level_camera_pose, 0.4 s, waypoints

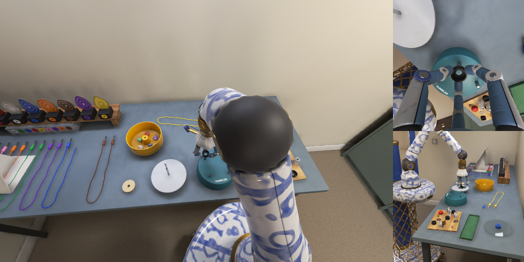R 40 632 371, -1 100 -1, 85 1 53, 26, tips 0 -20 146, 19 11 146, -18 11 147. Base. Head 19 52. Camera 753, 0 79 61, 100 0 0
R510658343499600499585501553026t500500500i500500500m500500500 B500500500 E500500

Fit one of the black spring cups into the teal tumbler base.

R510668343499600499585501553011t500510496i490493495m511492495
